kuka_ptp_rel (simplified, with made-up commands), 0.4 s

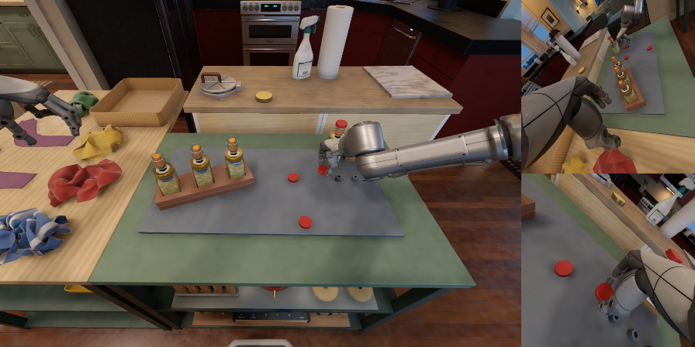R joints 83 63 -111 110 34 -39 89, 678 -222 68, 0 1 -100, 98 20 0, 21, tips 14 24 134, 16 76 135, 7 47 73, -11 45 65. L joints 38 96 -22 101 124 -73 -38, 545 481 305, 0 0 -100, -54 84 0, 67, tips 12 -9 134, 25 -93 136, 7 -93 135, -11 -43 71. Torso joints 680. Base. Head 0 46. Camera 136 2 600, 70 0 -72, 0 -100 0

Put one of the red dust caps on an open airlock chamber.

R: PTP_REL {A1 0.67, A2 0.37, A3 0.06, A4 0.52, A5 0.88, A6 -0.25, A7 -0.53}
R: GRIP(6.6)
L: PTP_REL {A1 -0.10, A2 0.03, A3 0.00, A4 0.01, A5 0.03, A6 0.08, A7 -0.07}
L: GRIP(67.7)
